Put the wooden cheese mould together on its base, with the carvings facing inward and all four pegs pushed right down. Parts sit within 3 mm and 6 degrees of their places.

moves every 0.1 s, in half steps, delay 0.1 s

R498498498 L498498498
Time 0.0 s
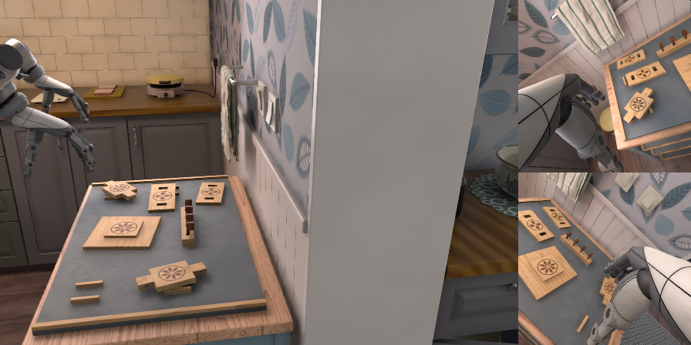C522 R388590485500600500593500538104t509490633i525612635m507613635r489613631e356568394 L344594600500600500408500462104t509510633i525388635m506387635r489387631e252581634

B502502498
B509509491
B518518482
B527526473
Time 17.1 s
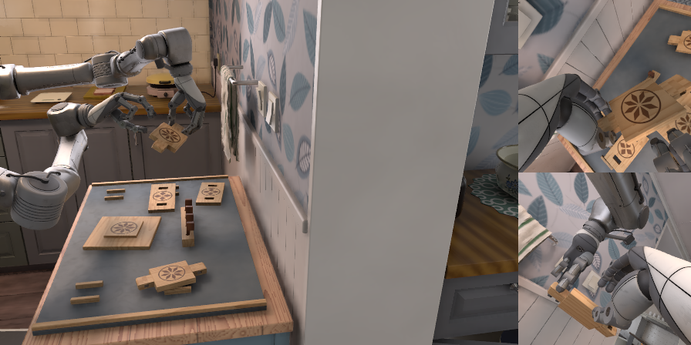C522 R421581553587547485547412493034t514526634i525575635m506576635r489543572e376607480 L441589566454588508413453515023t515470634i525430635m507430635r489454560e376558621

Lt501473491
Lt501473491
L496498498t501473491
Lt501473491
Lt500473491
Lt500473491
Lt500473491
R500500500502502500500 Lt500473491
R504506500506502501500e490518505 Lt500473491
R512512499510504501500e481536510 Lt500473491
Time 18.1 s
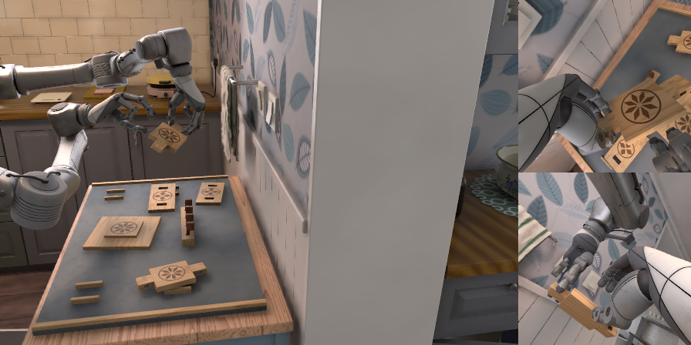C522 R422582553587547485546412492034t514526634i525575635m506576635r489543572e375607480 L440589566454588508413453515023t515470634i525430635m507431635r489454560e376558621

R522520496512506501500e475548512 Lt500473491
R528524493510506501500t500503500i500498500m500497500e473550513 Lt500473491
R531524493508504501500t501504500i500496500m500495500e475546508 Lt500473491
R526518494t501504500e480532504 Lt500473491
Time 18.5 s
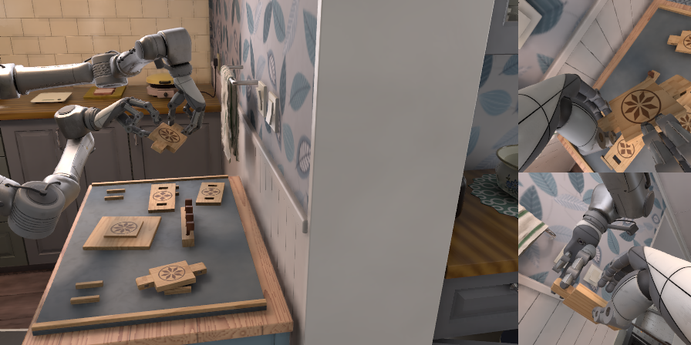C522 R426586552586550486547413484033t515526634i525575635m506575635r489543572e371615483 L440589566454588508413453515023t515470634i525430635m507431635r489454560e376558621

R518512494t501504500i500496500m500495500e490516499 Lt500473491
R510504497i500496500m500495500 Lt500473491
Rt500503500i500496500m500495500 Lt500473491
Rt500503500i500496500m501495500 Lt500473491
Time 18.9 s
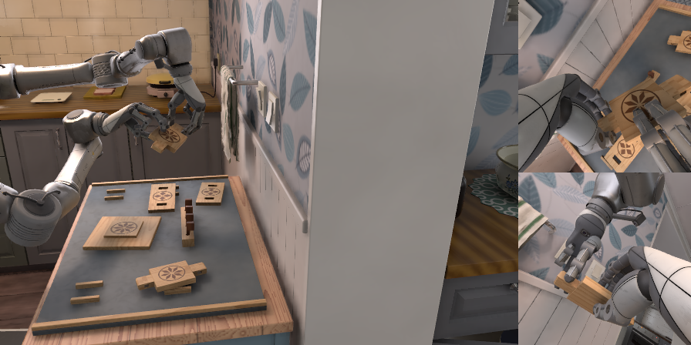C522 R431589552585550486548414482022t515531634i525570635m506568635r489543572e368619483 L440589566454588508413453515023t515470634i525430635m507431635r489454560e376558621

Rt500503500i500496500m501495500 Lt499473491
Rt500503500i500496500m500495500 Lt499473491
Rt500503500i500496500m500495500 Lt499473491
Rt500499500i500496500m500500499 Lt499473491
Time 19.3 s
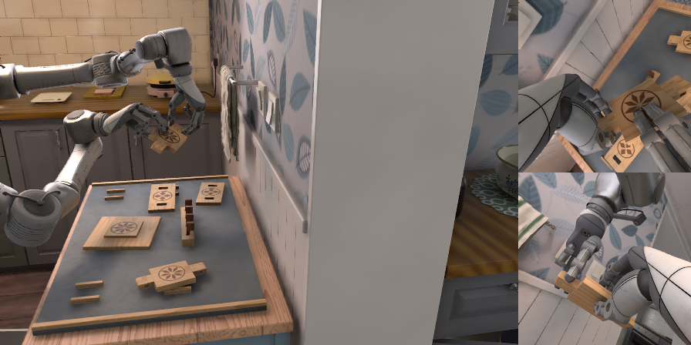C522 R431589552585550486547414482013t516534634i525564635m507563636r489543572e368619483 L440589566454588508413453515023t515470634i525430635m507431635r489454560e376558621

Ri500496500m500500499 Lt499473491
Rt500502500i500500499m500498499 Lt499473491
Rt501511498i499498499m499494499r500500498 Lt499473491
Rt502518495i499494498m499491497r500500497 Lt499473491
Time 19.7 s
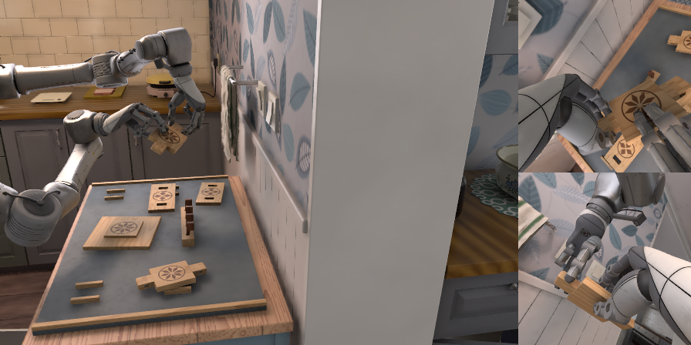C522 R431589552585550486547414482013t516533634i526562635m507562635r489543572e368619483 L440589566454588508413453515023t515470634i525430635m507431635r489454560e376558621

Rt502521493i498491497m499489495r500500497 L498498498t499486496i500506498m500508497
R498500498t502520493r500500497 L496500498t500501500i500501500m500501500
R498502498t502520493i498491497m499488495r500500497 L496502498i500499500m500499500
Rt502520493i499491497r500500497
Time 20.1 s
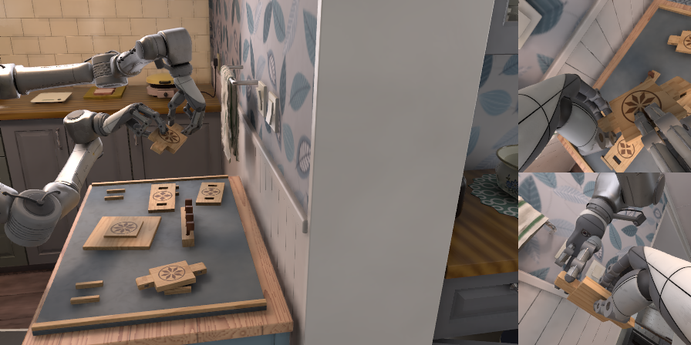C522 R431589552585550486547414482009t516536634i525561635m507560636r489544568e368619483 L440589566454588508413453515025t515471634i526430635m507430635r489454560e376558621

Rt502520493r500501497 Lt500500499i500499500m500499500
Rt502520493r500501497 Lt500501500i500499500
Rt502520493r500501497 L500494498t499503500i500496500m500497500
Rt501520493r500501497 L502488498t499507500i500493500m500492500r500502504
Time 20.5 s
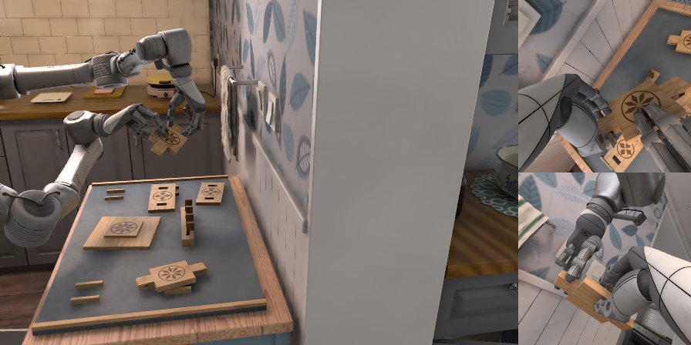C522 R431589552585550486547414482009t516536634i526561635m506560636r489544564e368620483 L440590566454588508413453515028t515473634i525428636m507428635r489454560e376558621

R496498498500498500500t501520493 L506478495500500498500t499508500i500491500m500490500r500503507
R493502495500496502500t501520493m500489494r500501498 L509468493500500496500r500502508
R491508489499486508500t501520493r500501499 L506460483499500486500r500501506
R486514479495474514500t501520493 L495460472495502472500r500500504
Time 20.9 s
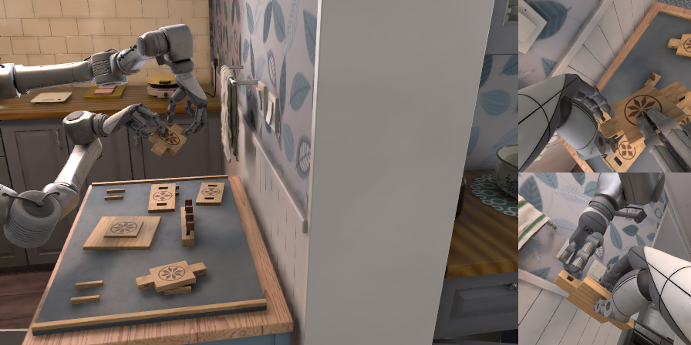C522 R430590552585551487548414483009t516536634i526561635m507560636r489546561e368620482 L442586565455589507412454515046t513481634i525419636m507419635r489457567e377556619

R479522470492462521500t501520493 L483470463494502458500t501495500i500504500m500504500
R474534462490452527500t501520493i498492497e477508386 L468484455491502447500i500505500m500505500
R472540460491446531500t501520493e472496368 L459496446488502439500i500505500m500505500r500500501
R472544458491442533500t501520493e467482360 L455502444486502435500t500500501i500501500m500501500
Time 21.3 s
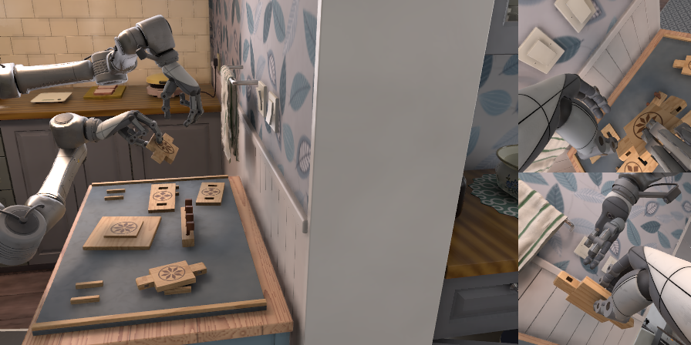C522 R427596547578562505562422501009t516536634i525561635m508560636r489546560e365623466 L441580558481598504403480517040t514478634i525421636m507421635r489457571e375557626

R472544460491442533500t501520493e465466361 L453504444486502435500t500494499i500503499m500503499r500500499
R474546460489440533500t501520493 L453504444486502435500t500500501i500501500m500501500r501500500
R474544462487440531500t501520493 L454506442486504435500t500499500r500500501
R474544462483442530500t501520493m498488494 L456508442486504435500t500492498i500504499m500504499r500500499
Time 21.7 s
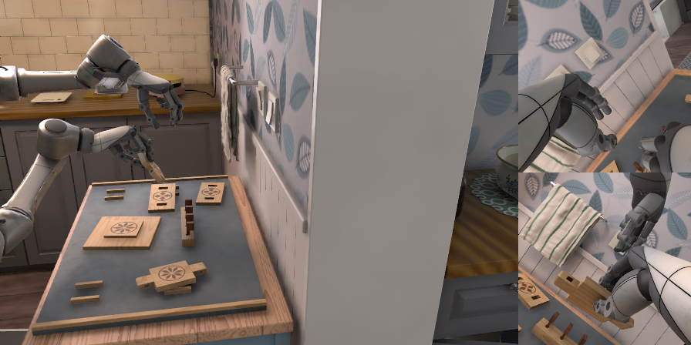C522 R421606540554579527571439535009t516536634i525561635m508560636r489546560e358616438 L434580546528596495406528518033t515474634i525424635m507424635r489457571e372568634

R473544464478442526500t501520493 L457510444486502433500t500499500i500501500m500501500r499500500
R473546466474442521500t501520493 L457512446486502435500i500499500m500499500e497580470
R475544468469442515500t501520493 L461512451486502441500r500500501e495572472
R475544468467442513500t501520493 L468510459489502449500e495558472
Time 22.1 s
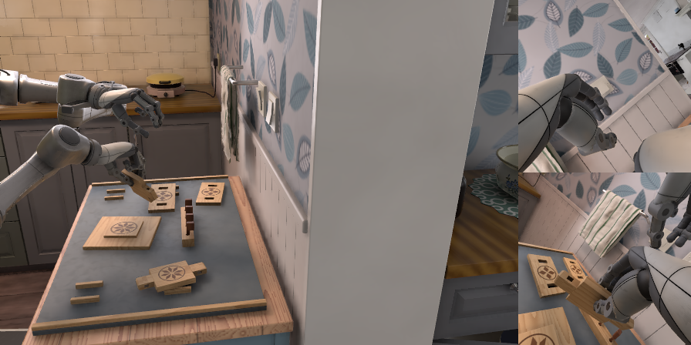C522 R414617533527591530559460570009t516536634i525561635m507560636r489546560e355595418 L427581534568572486430569515031t515473634i525425635m507425635r489457571e372584631

R475544468467442513500t501520493 L477508470492502461500
R475544468467442513500t501520493 L486506481494502476500
R477540472469446513500t501520493 L491502491497502488500
R478534478473454511500t501520493
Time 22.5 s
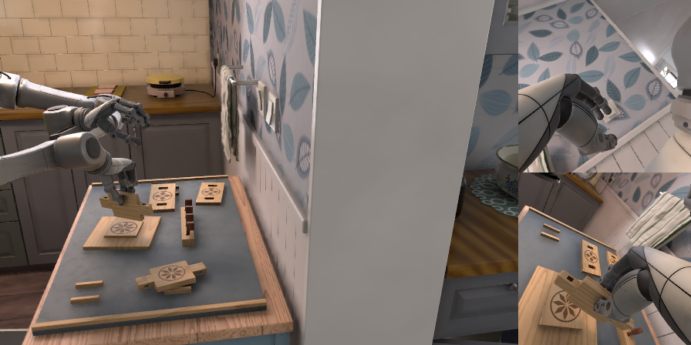C522 R408627525509598516526483595009t516536634i525561635m507560636r489546560e358569416 L423581526585549481452587511034t514474634i525424635m507424635r489457572e371593626

R480526484479464508500t501520493 L498500502500500498500
R487516491484476505500t501520493i499492497
R494506497490486503500t501520493
R496500498t501520493m499488493
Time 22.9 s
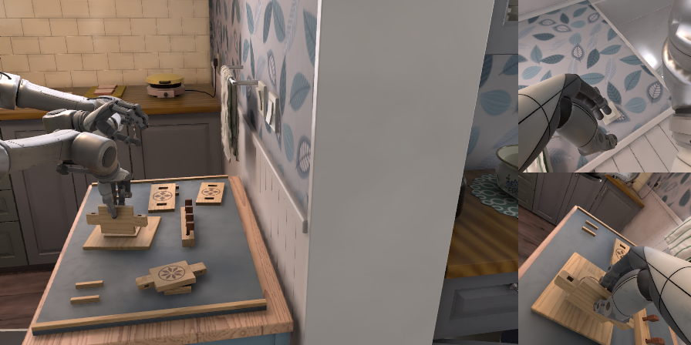C522 R404634521501600502501498600009t516536634i525561635m507560636r489546560e363564421 L423582526586547481454588511034t514474634i525424635m507424635r489457572e371594625

Rt501520493
R498498500t501520493
Rt501520493
Rt501520493
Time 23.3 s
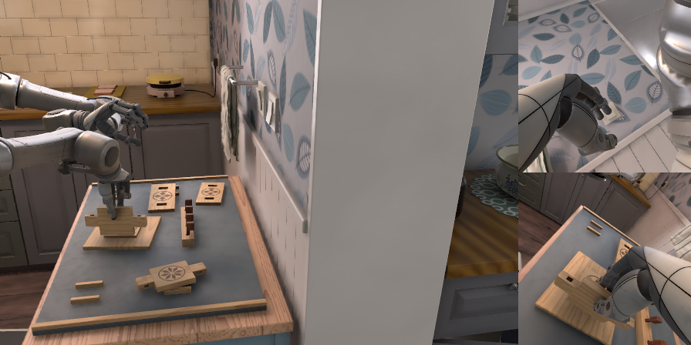C522 R404634520500600500498500600009t516536634i526561635m507560635r489546560e363564422 L423582526586547481454588511034t514474634i525424635m507424635r489457572e371594625

Rt501520493
Rt501520493
Rt501520493
Rt501520493 L498496504
Rt501520493
Rt501520493
Rt501520493
Rt500520493
Rt500520493
R498502502500498500500t500520493
R498506502500496502500t500520493
